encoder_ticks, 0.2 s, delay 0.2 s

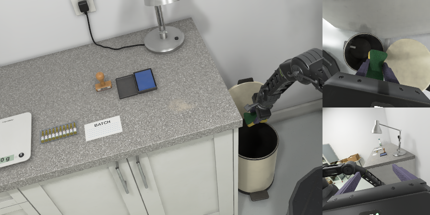R joints -29 -48 -71 132 21 62 77, 347 -293 1093, 60 78 -19, 78 -62 -7, 110. L joints -30 103 -15 60 -14 6 87, 546 -131 519, 30 -20 -93, 60 -72 35, 44. Torso joints 546. Camera 142 944 1876, 45 -51 -73, -84 -53 -15
1715,1498,1242,3552,2287,2749,2919,110,1703,3219,1878,2735,1890,2120,3034,44,546

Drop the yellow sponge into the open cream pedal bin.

1714,1498,1240,3552,2287,2749,2918,110,1722,3268,1877,2672,1891,2125,3025,42,546
